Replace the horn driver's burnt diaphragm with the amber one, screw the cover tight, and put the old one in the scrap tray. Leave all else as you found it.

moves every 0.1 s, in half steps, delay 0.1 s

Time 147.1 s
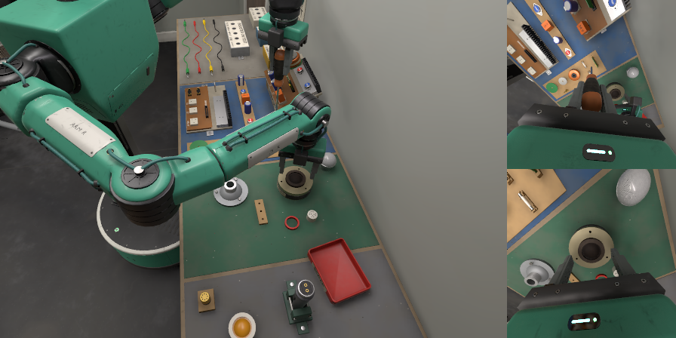C552 R533655371500600500598500479074e456597316 L520606417500600500584500446029e504546509

hold
R498500500500500500497
R498514500500500500496
R498526500500500500497
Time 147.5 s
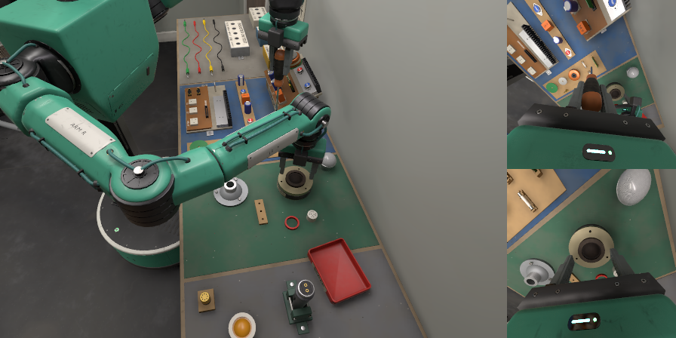C552 R533656370500600500598500479070e456598317 L520606417500600500584500446029e504546509

R498528500
R498522500
R498512502
hold
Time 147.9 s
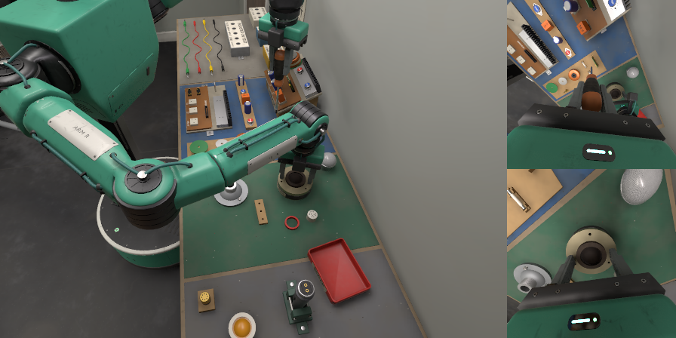C552 R533662370500600500598500479068e456600317 L520606417500600500584500446029e504546509

R498498500
R498498500500500500497
hold
R498498500500500500497
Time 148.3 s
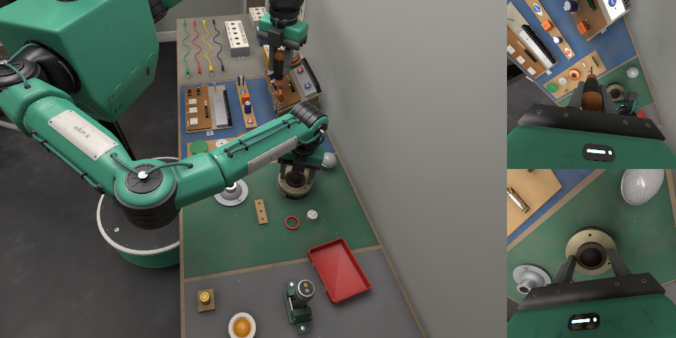C552 R533662371500600500598500479065e456601317 L520606417500600500584500446029e504546509

hold
R498498500500500498497
hold
R496498500500500500497
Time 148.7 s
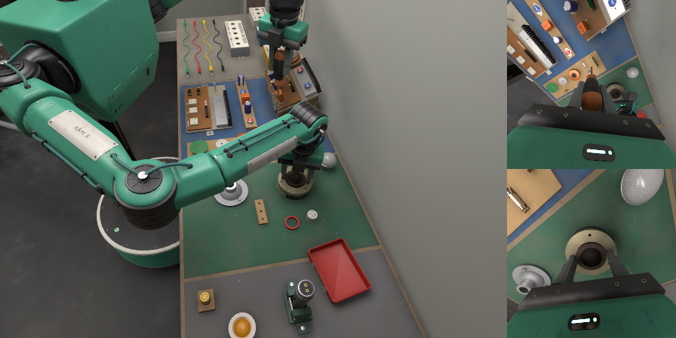C552 R533662371500600500598500479059e456601317 L520606417500600500584500446029e504546509

hold
R498498500500500500497
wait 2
R498482500
R496464498
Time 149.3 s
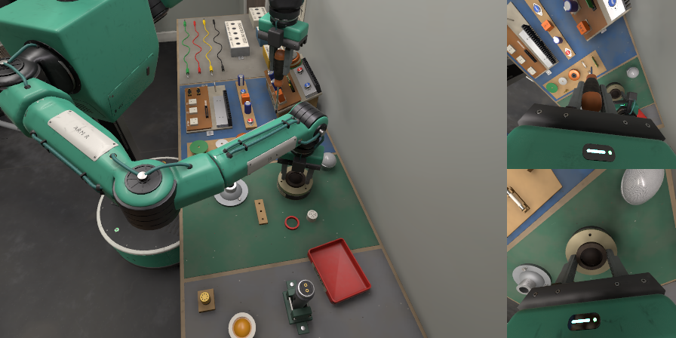C552 R533662371500600500598500479057e456600317 L520606417500600500584500446029e504546509

R487448491e493470488
R472446478
R453460455
R434482438
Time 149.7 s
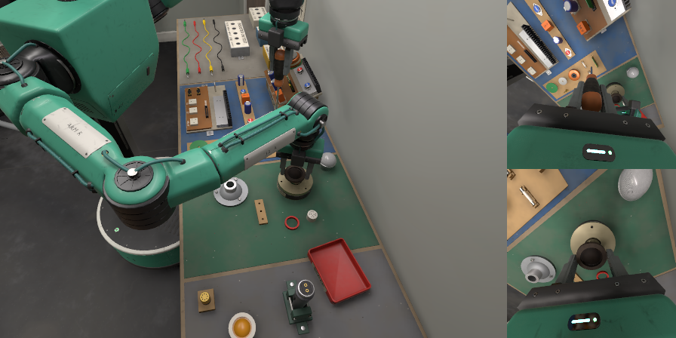C552 R531653368500600500598500479057e454595313 L520606417500600500584500446029e504546509

R425494429
R421498425
R419500425e421498437
R417500426e418496442
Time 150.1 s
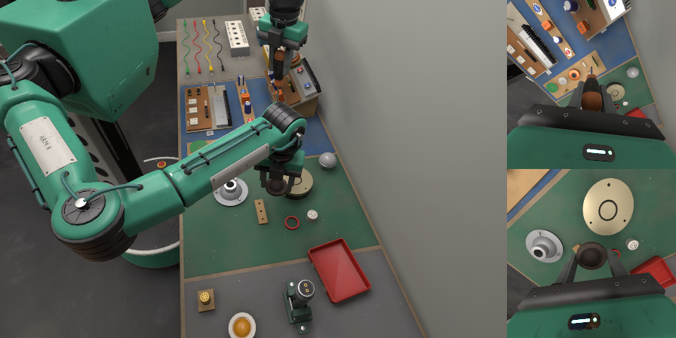C552 R516650354501600500598499479057e439595299 L520606417500600500584500446029e504546509

R419498425e410498444
R419500425e412500452
R425502431
R432514441
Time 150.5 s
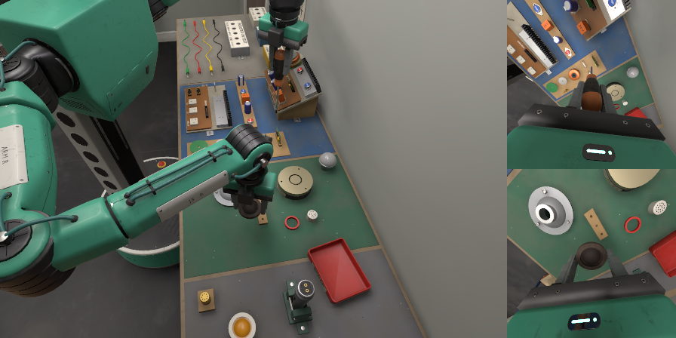C552 R499650337501600500598499479057e420594287 L520606417500600500584500446029e504545509

R453532457
R470558474
R487568489500500502500
R496564498
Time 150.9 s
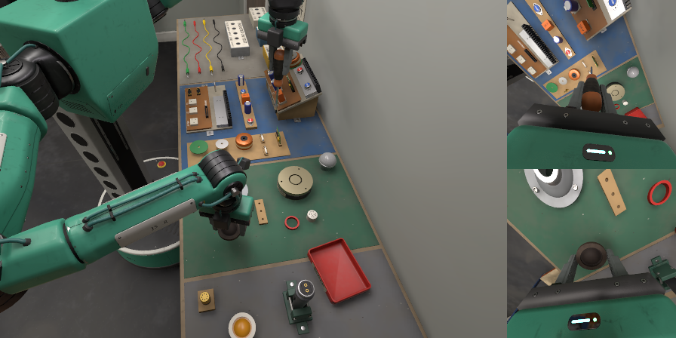C552 R488658327501600500598499479057e407597282 L519606417500600500584500446029e504546509

R498546502
R498528502
hold
R498502502500500500511
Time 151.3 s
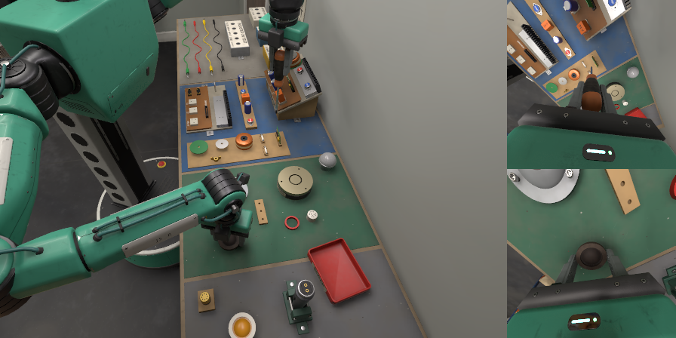C552 R488669327500600500598500479057e407602282 L520606417500600500584500446029e504546509

hold
hold
hold
hold
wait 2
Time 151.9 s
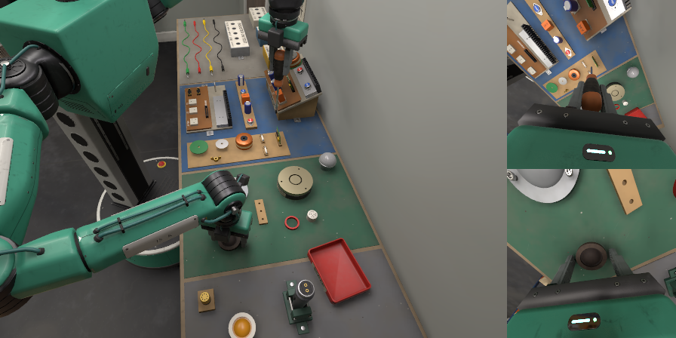C552 R488669327500600500598500479068e407602282 L520606417500600500584500446029e504546509

hold
R500496504
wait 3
R498480502e506486502
R500460500
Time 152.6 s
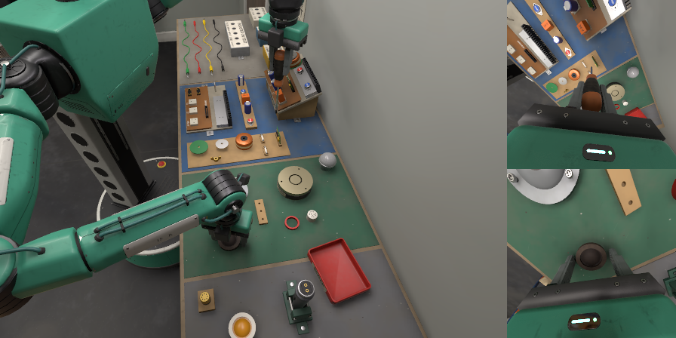C552 R488669327500600500598500479068e407602282 L520606417500600500584500446029e504546509

R501436490
R502426478500500500506
R507436449
R513458421
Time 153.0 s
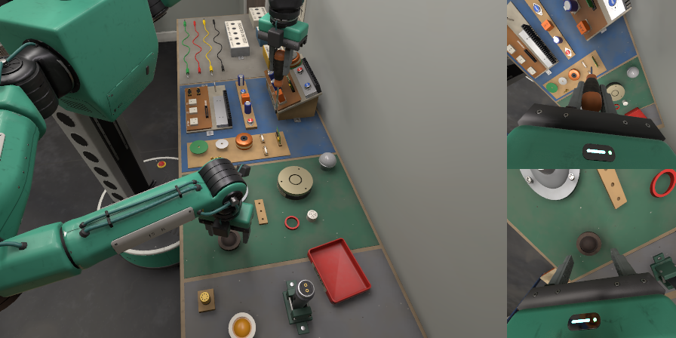C552 R489656323500600500598500479074e405597281 L520606417500600500584500446029e504545509

R515480401
R517492391
R516498389e496492498
R517500391
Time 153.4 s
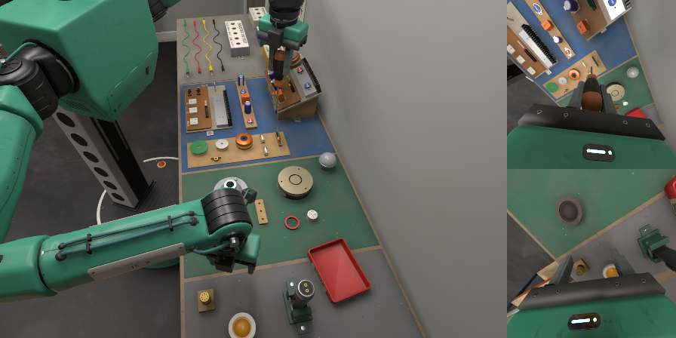C552 R493653299500600501598501479074e401594280 L520606417500600500584500446029e504546509

R517512401
R514530415
R508538441
R504532470
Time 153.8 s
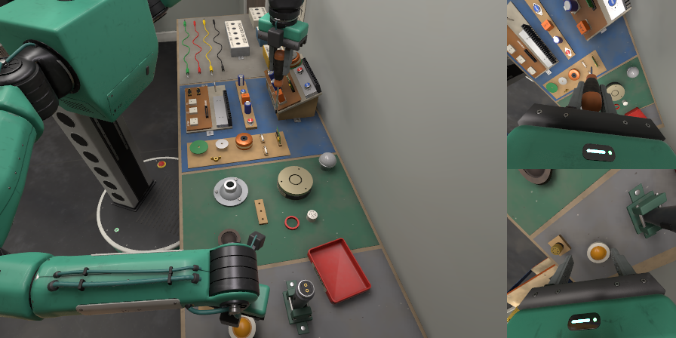C552 R496657281500600501598500479074e402595280 L520606417500600500584500446029e504546509

R501518492
R500504500
hold
hold
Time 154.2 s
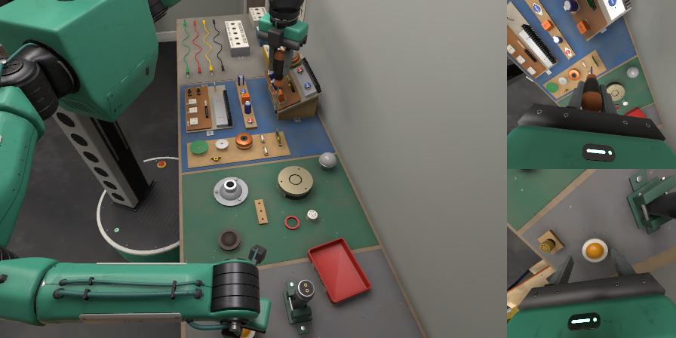C552 R496660278500600500598500479074e403597280 L520606417500600500584500446029e504546509

R504508496500500500497
R507518491500500500496
R508528493500500500497
R502532498
R500526500
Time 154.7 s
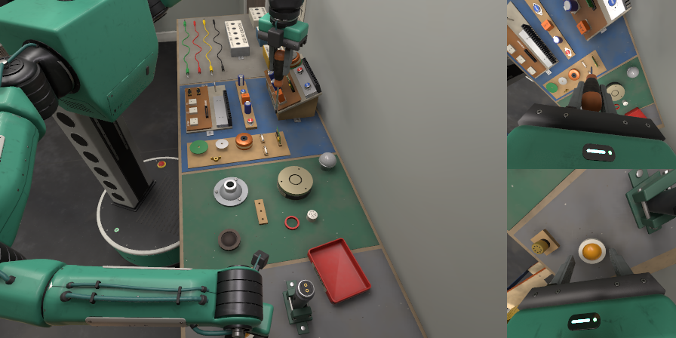C552 R498665277500600500598500479068e405599281 L520606417500600500584500446029e504546509

R498516500
R498508502
hold
hold
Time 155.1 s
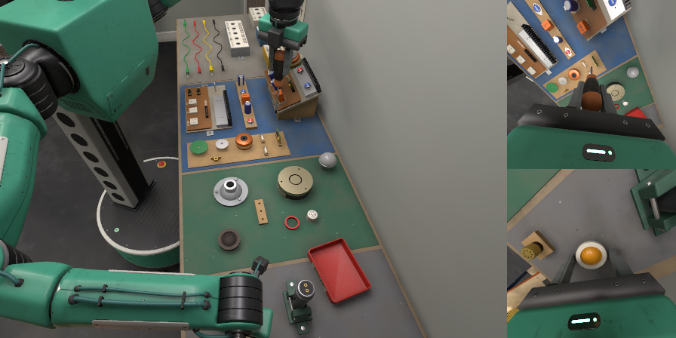C552 R498669276500600500598500479068e405600281 L520606417500600500584500446029e504546509

R500496502500500500497
R500496502500500500496
hold
R498496504498500498497
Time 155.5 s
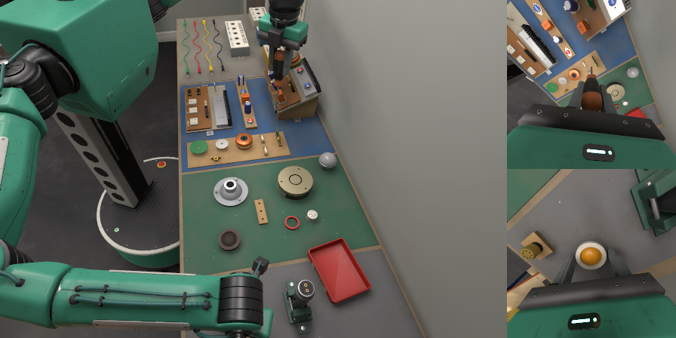C552 R498669276500600500598500479064e405600281 L520606417500600500584500446029e504546509

hold
R498498502500500500497
R498498500
R498498502500500500497
